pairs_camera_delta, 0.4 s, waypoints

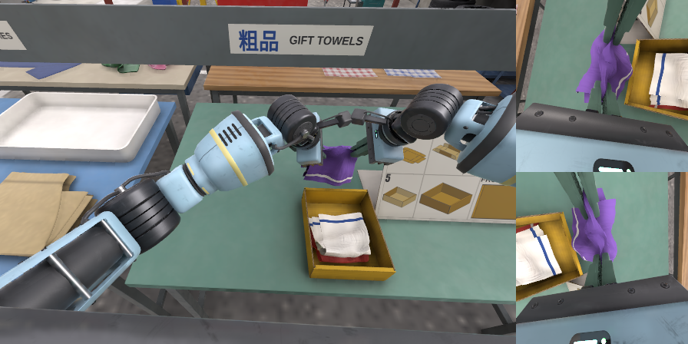R 250 -52 590, -20 23 95, 3 -97 24, 4. L 165 -49 608, 50 23 84, -4 97 -24, 5. Base. Camera 1396, 0 -67 -75

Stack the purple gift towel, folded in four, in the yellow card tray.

R: position x=+10 y=+1 z=+8 rotation rx=+1.6 ry=+0.2 rz=-0.1 grip=-4 | L: position x=+9 y=+1 z=+9 rotation rx=+1.5 ry=+0.0 rz=+0.0 grip=+1 | base forward=+0 left=+0 turn_left=+0.0
